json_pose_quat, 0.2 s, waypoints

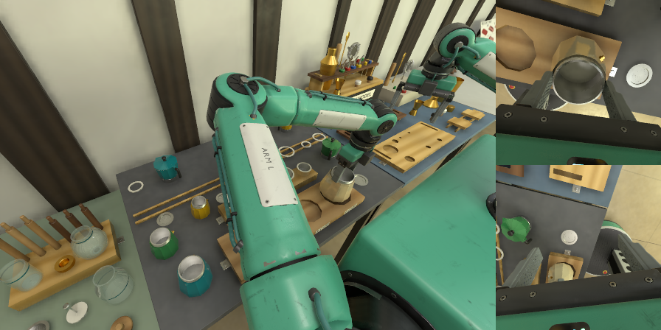R 352 -475 264, 1 0 -100, -92 -39 -1, 110. L 362 -219 124, 9 2 -100, 6 -100 -2, 72. Base. Camera 109 314 619, 62 -40 -68, -55 -84 0
{"right": {"position": [0.352, -0.475, 0.264], "rotation": [0.003, -0.833, 0.554, -0.002], "gripper": 0.110}, "left": {"position": [0.362, -0.219, 0.124], "rotation": [0.010, -0.998, -0.031, -0.044], "gripper": 0.072}, "base": [0.000, 0.000, 0.000]}

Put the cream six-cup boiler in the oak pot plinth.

{"right": {"position": [0.351, -0.475, 0.264]}, "left": {"position": [0.356, -0.220, 0.119], "rotation": [0.011, -0.998, -0.034, -0.047], "gripper": 0.062}}
